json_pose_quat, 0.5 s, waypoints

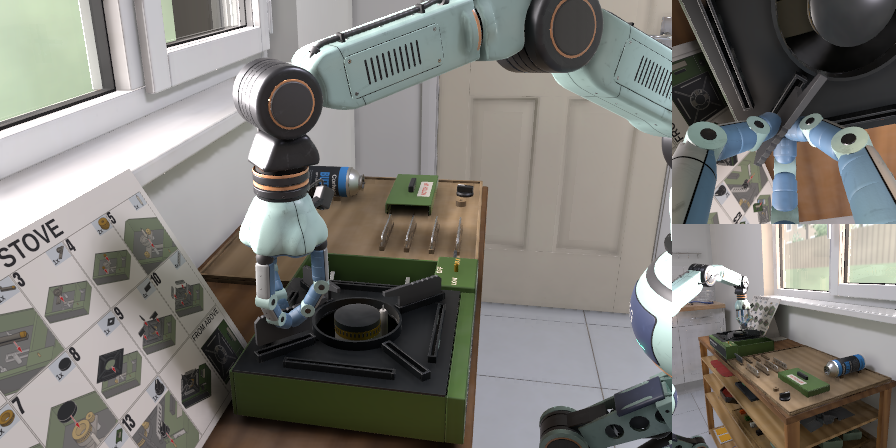R 508 405 122, 2 -1 -100, -70 71 -2, 0, tips 0 -11 146, 4 4 145, -6 4 144. Base. Camera 293 1041 497, 22 -90 -37, -97 -22 -3
{"arm": {"position": [0.508, 0.405, 0.122], "rotation": [0.006, -0.380, 0.925, -0.009], "gripper": 0.000, "thumb": [0.000, -0.011, 0.146], "index": [0.004, 0.004, 0.145], "middle": [-0.006, 0.004, 0.144]}, "base": [0.000, 0.000, 0.000]}

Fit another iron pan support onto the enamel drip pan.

{"arm": {"position": [0.509, 0.405, 0.121], "rotation": [0.009, -0.380, 0.925, -0.005], "gripper": 0.026, "thumb": [0.000, 0.014, 0.129], "index": [-0.023, -0.014, 0.119], "middle": [0.021, -0.012, 0.120]}}
